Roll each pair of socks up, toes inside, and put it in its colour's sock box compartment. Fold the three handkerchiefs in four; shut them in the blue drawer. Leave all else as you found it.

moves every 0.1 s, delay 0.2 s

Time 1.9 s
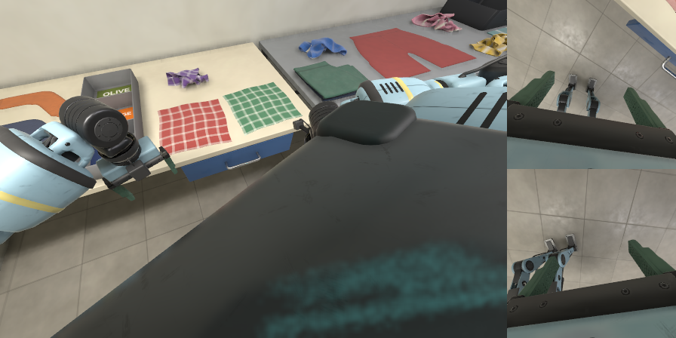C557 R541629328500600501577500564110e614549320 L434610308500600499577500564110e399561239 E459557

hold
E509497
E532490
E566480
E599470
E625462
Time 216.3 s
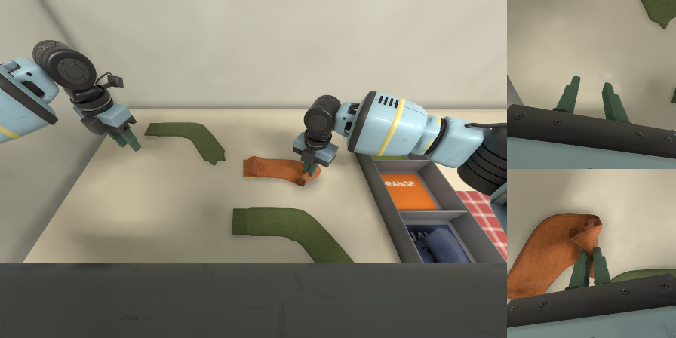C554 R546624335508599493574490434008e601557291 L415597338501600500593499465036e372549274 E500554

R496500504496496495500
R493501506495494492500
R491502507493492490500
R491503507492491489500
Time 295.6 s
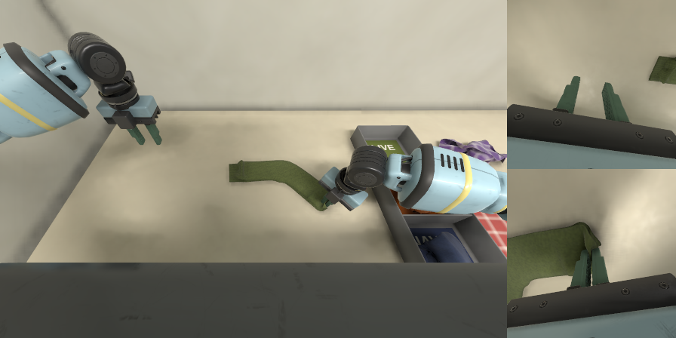C554 R558636314492599509565512425005e626564268 L430595340499600500600501499036e380551282 E500554

hold
R500498500499500499500
R499495501497499497500
R498491503495499496500
R497488504494500495500
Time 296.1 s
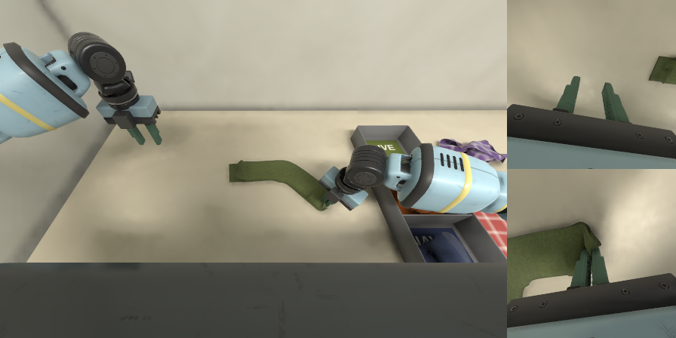C554 R558635314493599508565511425005e625564269 L430595340499600500600501499036e380551282 E500554

R496488505494500494500
R494490506493500493500
R493492508492500492500
R492494509492500493500
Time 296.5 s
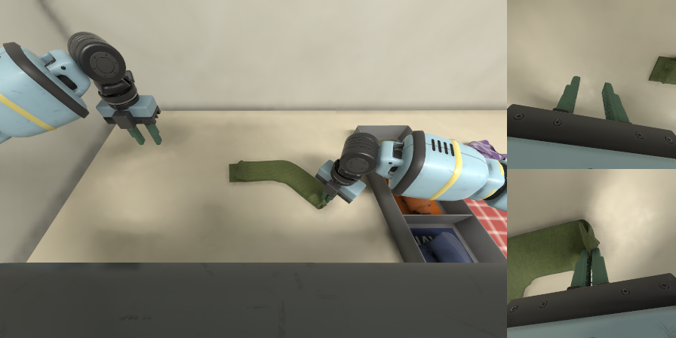C554 R557631315499600501565501424005e621563274 L430594340499600500600501499036e380551282 E500554

R493495508493500494500
R495497506495500496500
R497499503
R499500501499500499500
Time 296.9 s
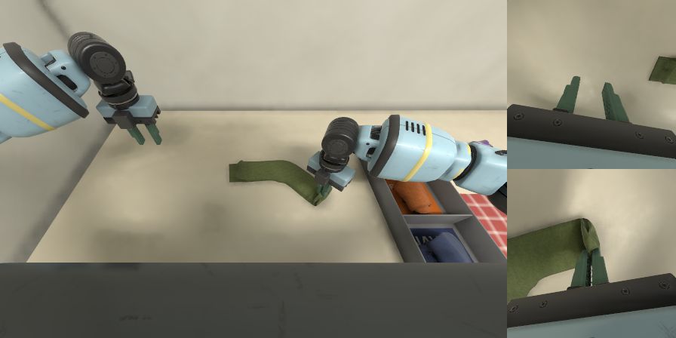C554 R554628319510599488565484425005e611562283 L430595340499600500600501499036e380551282 E500554

hold
hold
hold
hold
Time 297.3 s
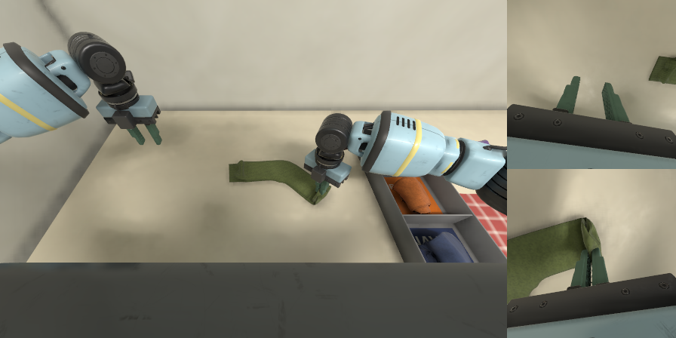C554 R553627320512598486564482426005e610562284 L430595340499600500600501499036e380551282 E500554

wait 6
R498501502498500498500
R496502504496500496500
R494503507494499494500
R493505508492499493500
R493508507491500492500
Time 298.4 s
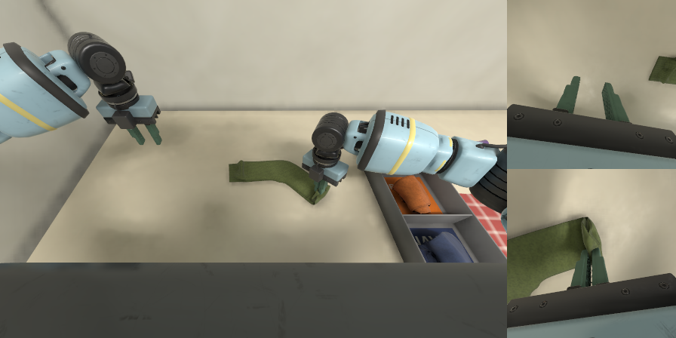C554 R552628321515597483564477426005e604562287 L429594340499600500600501499036e380551282 E500554

R494509506492500493500
R496508504494500494500
R498507503496500496500
R499505501498500498500
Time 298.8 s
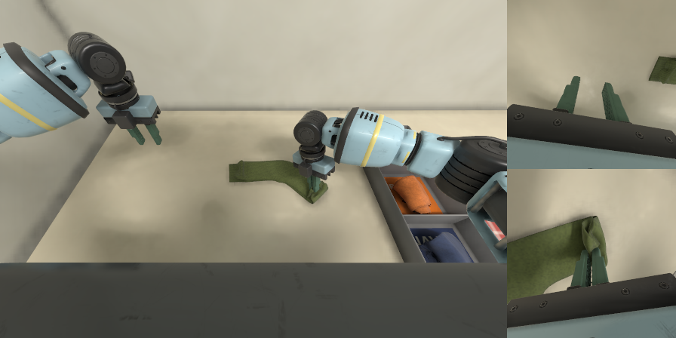C554 R549631324525592471561462430005e593565293 L430595340499600500600501499036e380551282 E500554

hold
R500500500
hold
R500500501500500500506
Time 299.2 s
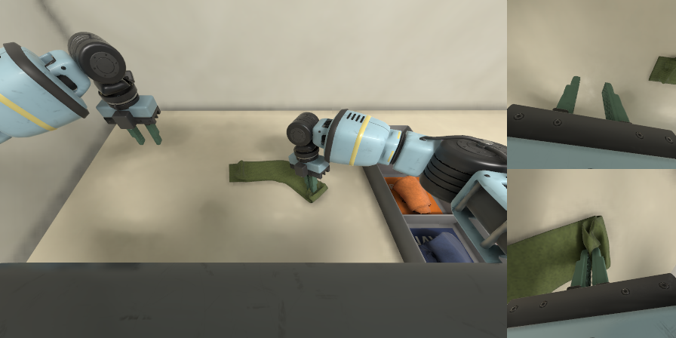C554 R549633324528591468560458432005e591565293 L430594340499600500600501499036e380551282 E500554

R499499502
R498499503500500500514
R497498503
R497498503
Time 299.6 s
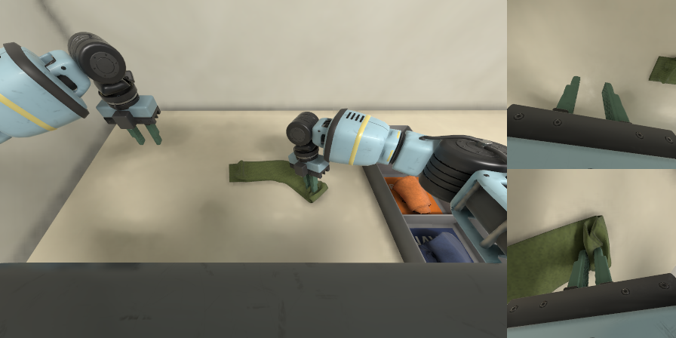C554 R548632325528591468560458432022e590565294 L430595340499600500600501499036e380551282 E500554

hold
hold
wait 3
R496499504501500501503
R493496508503500502506
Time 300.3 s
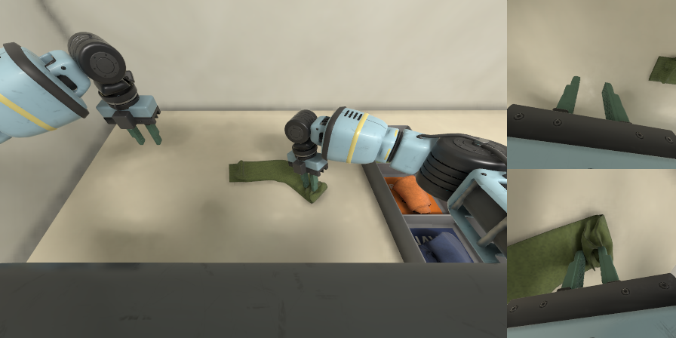C554 R548632326528591468560458432022e589565294 L430595340499600500600501499036e380551282 E500554

R493491507506500505500
R495488504508500507500e516490497
R500484500509501509500
R504482497510501510505
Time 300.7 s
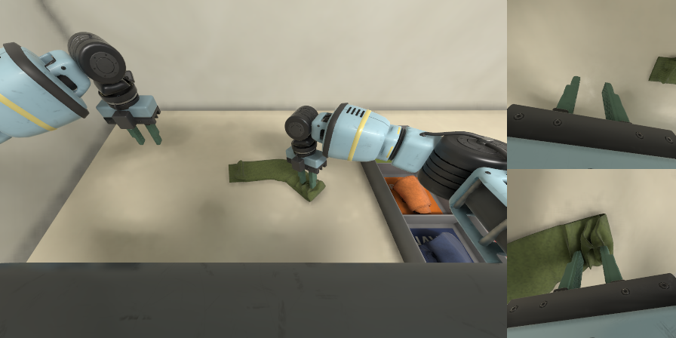C554 R545629328523594474561465429028e590564294 L430595340499600500600501499036e380551282 E500554

R506483494511500510500
R507486492511500510500
R508490491511500510500
R509494490511500510500
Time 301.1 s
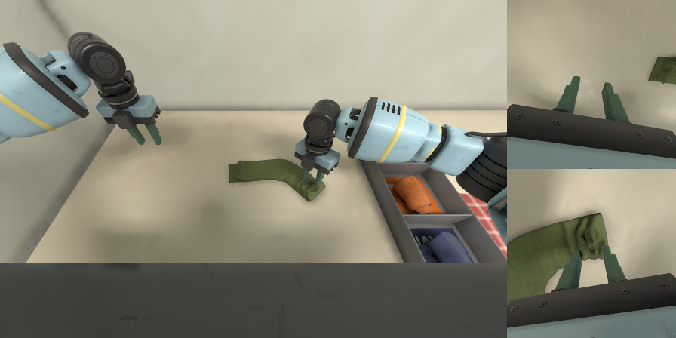C554 R547622326508599491565489425033e606560287 L430595340499600500600501499036e380551282 E500554

R511496488510500509500
R512497487510500509500
R511498488508500508500
R508499491506500505500
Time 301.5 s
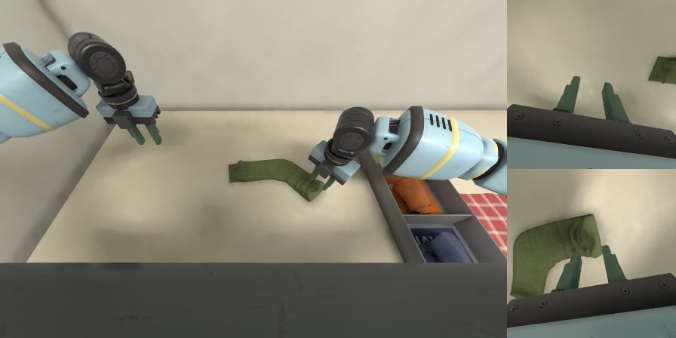C554 R552619321494600508565510425033e620559276 L430595340499600500600501499036e380551282 E500554

R504500495503500503500
hold
hold
hold
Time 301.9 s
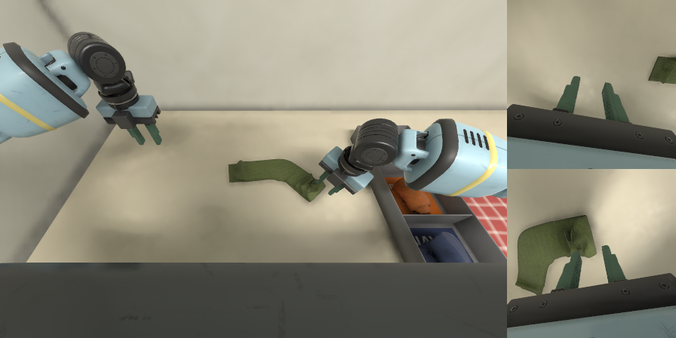C554 R554619318488598513565518426033e625559270 L430595340499600500600501499036e380551282 E500554

R498504504501501501500
R496509507502501502500
R496515508504501503500
R496519508505502504500
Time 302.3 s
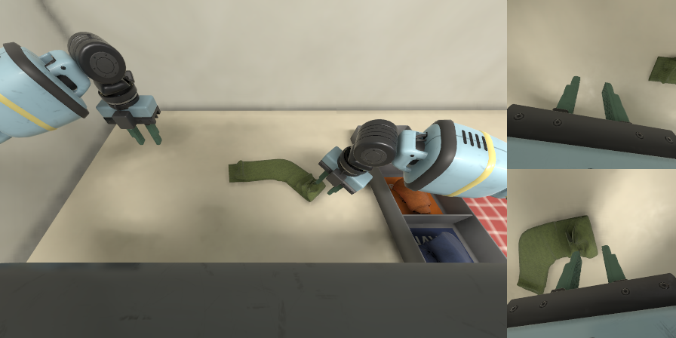C554 R553621320487598515564519425033e625560270 L429594340499600500600501499036e380551282 E500554

R497522505e499507498
R499522502
R500518501
R500514499
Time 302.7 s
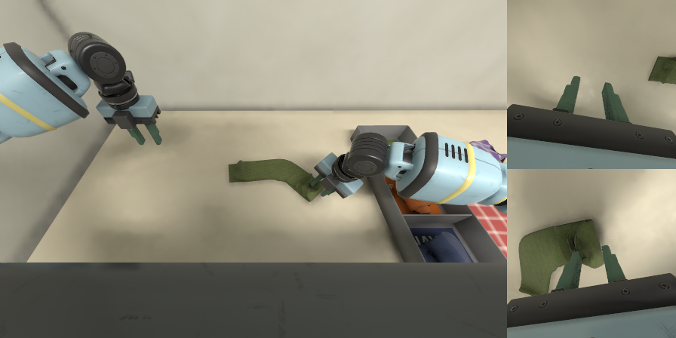C554 R552630323484597519562525425033e624564270 L430595340499600500600501499036e380551282 E500554

R500507499
R500502500
hold
hold
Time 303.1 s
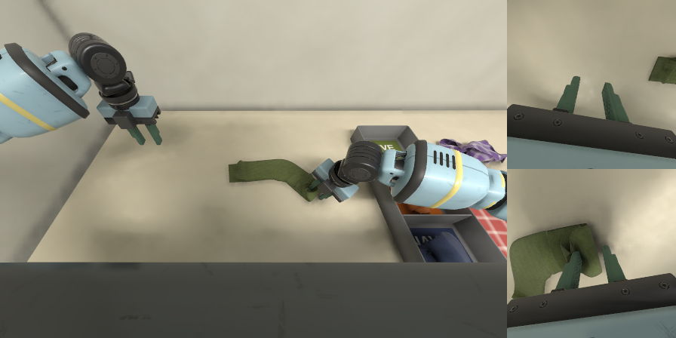C554 R552634322484597519562525425033e624566269 L430595340499600500600501499036e380551282 E500554

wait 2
R500501500
R499502500
hold
R500501500
hold
R500501501501500500492
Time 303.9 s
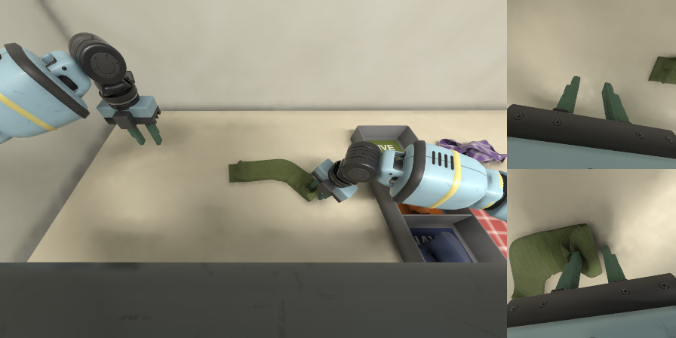C554 R552634323484597519562525425033e623566270 L430595340499600500600501499036e380551282 E500554

R499501501
R499501501500500500486
R499501501
R499501502500500500493
R498501502
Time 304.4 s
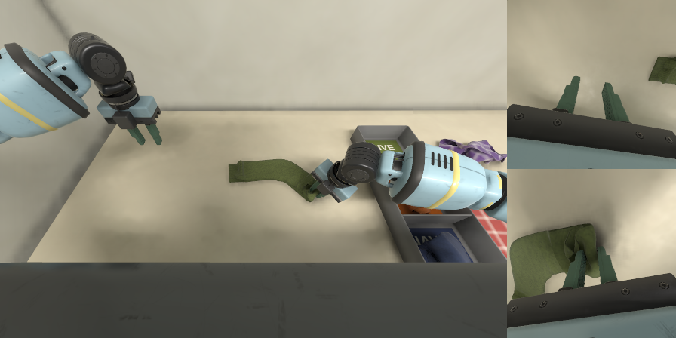C554 R551635323484597520562525425019e623566270 L430595340499600500600501499036e380551282 E500554

R498501502500500500494
R499501502500500500494
R499502501
hold
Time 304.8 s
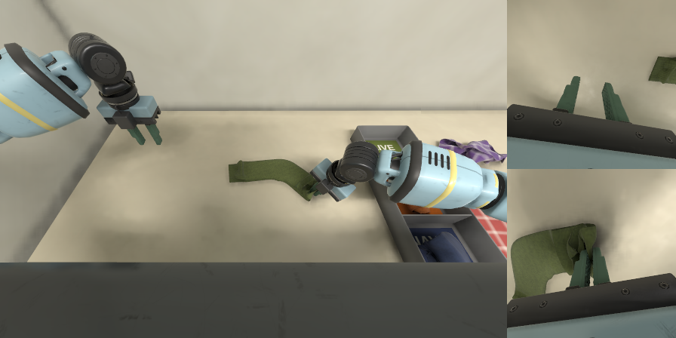C554 R551635324484597520562526426006e622567270 L430595340499600500600501499036e380551282 E500554

hold
R500501500499500500490
hold
hold
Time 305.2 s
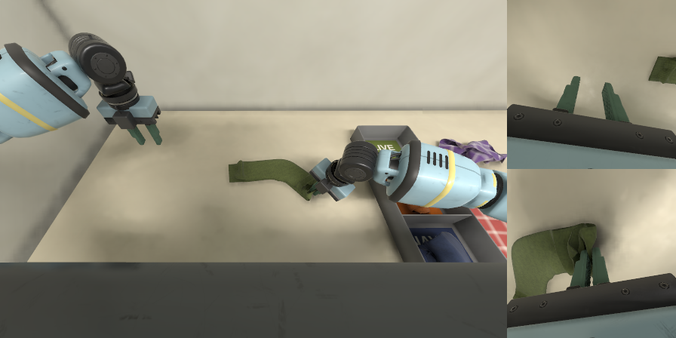C554 R551635324484597520562526426005e622567271 L430595340499600500600501499036e380551282 E500554

R500502500
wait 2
R500502500500500500500
R500499500499500499500
R499496501497500497500
R498494502494500495500
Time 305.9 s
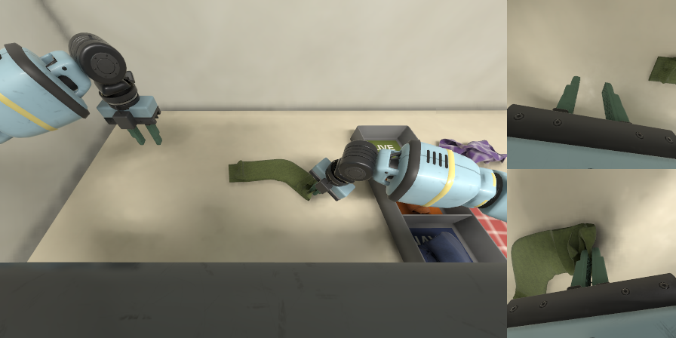C554 R551635324484597520562525425005e622567271 L430595340499600500600501499036e380551282 E500554

R497490504491499493500
R497488505490499491500
R496489506490499491500
R494491506490499491500
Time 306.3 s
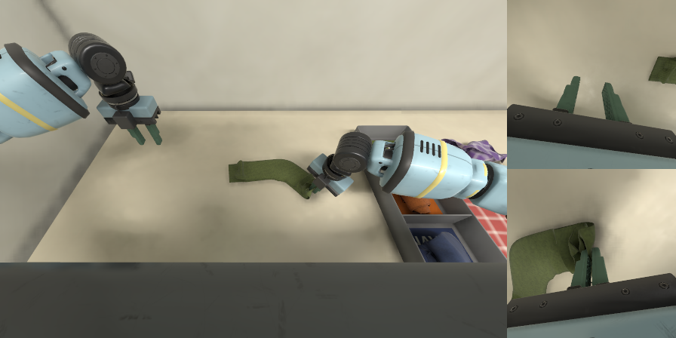C554 R550631325492599510564513424004e616565278 L430595340499600500600501499036e380551282 E500554

R493492507490498491500
R493493508492498492500
R494495507493499494500
R496497505496500496500
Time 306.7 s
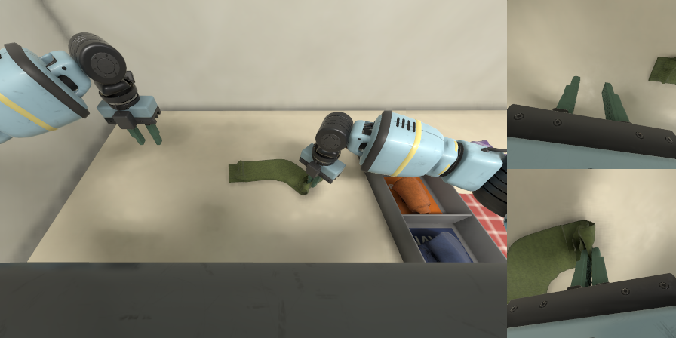C554 R547627328505600495566493425004e605563287 L430595340499600500600501499036e380551282 E500554

hold
R500500500
hold
hold
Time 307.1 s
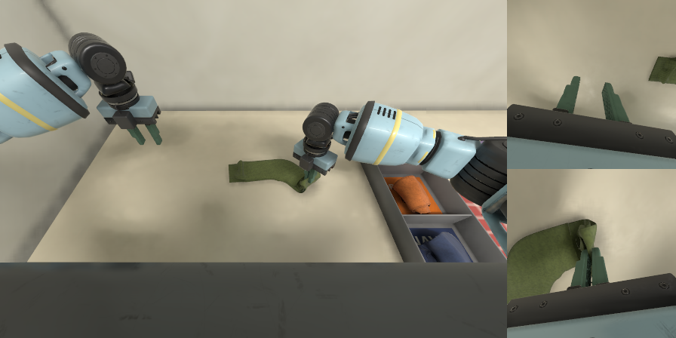C554 R546626330509599490565486425004e602562289 L430595340499600500600501499036e380551282 E500554

hold
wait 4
R498500502497499498500
R496500504494499495500
R493501506491498492500
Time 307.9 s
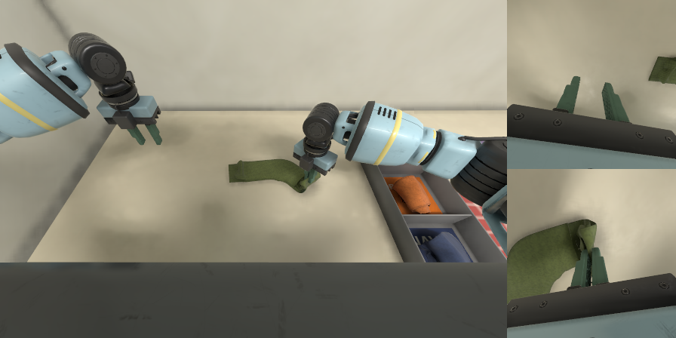C554 R546626330510599489565485426004e601562290 L429595340499600500600501499036e380551282 E500554

R493501507489498489500
R493502507488498489500
R493503506489498490500
R494507505490498491500
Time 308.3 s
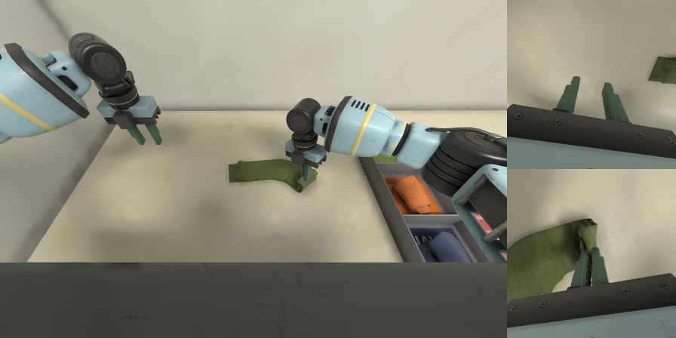C554 R543627333524594474564465431004e586562296 L430595340499600500600501499036e380551282 E500554

R494509505492498492500
R496510504494498494500
R498509503496499495500
hold
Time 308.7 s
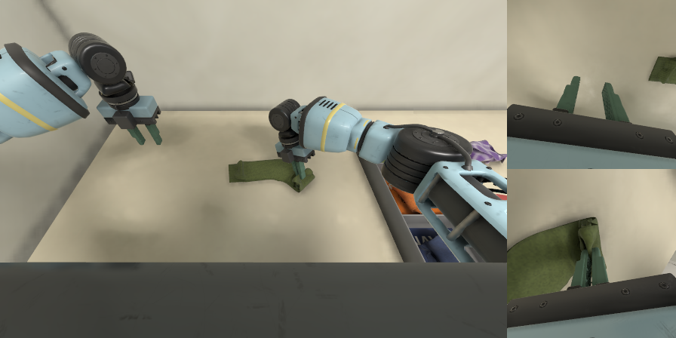C554 R541630335535586463560449439004e571564299 L430595340499600500600501499036e380551282 E500554

R500502500
hold
hold
hold
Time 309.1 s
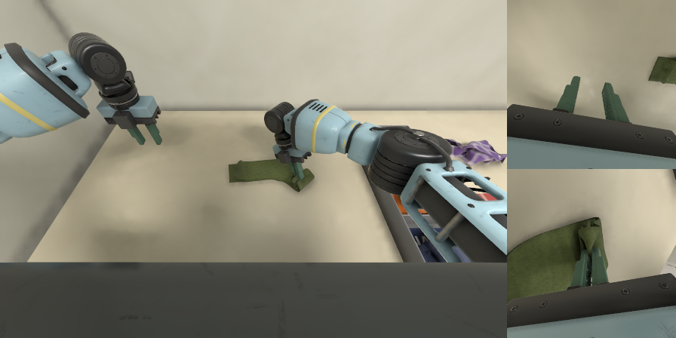C554 R540631335537585462559447439004e568565299 L430595340499600500600501499036e380551282 E500554

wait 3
R500500501500500500510
R498499502500500500507
R497499502500500500516
R497498502
R498498503
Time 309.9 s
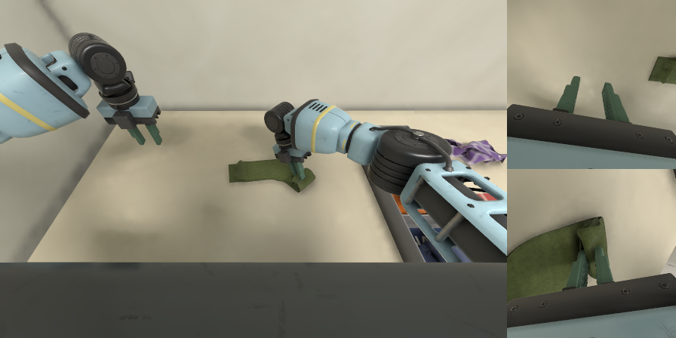C554 R540631336537585462559447439014e566565299 L429595340499600500600501499036e380551282 E500554

R498499502
hold
hold
hold
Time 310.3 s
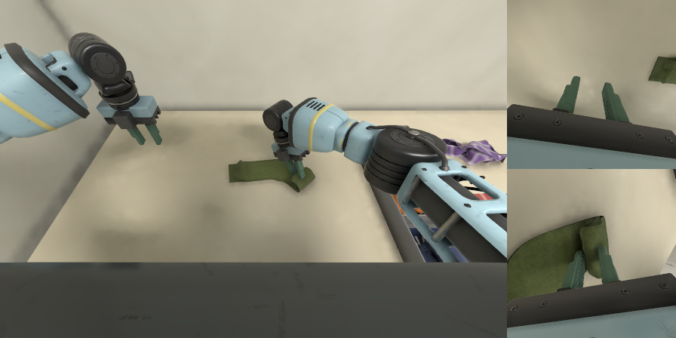C554 R539631337537585462559447439023e565565299 L430595340499600500600501499036e380551282 E500554

R497497504502500501504
R494493507504500503507
R494488506507500507500
R497486503510500510503e534488500
R501485500512500512500e543487498
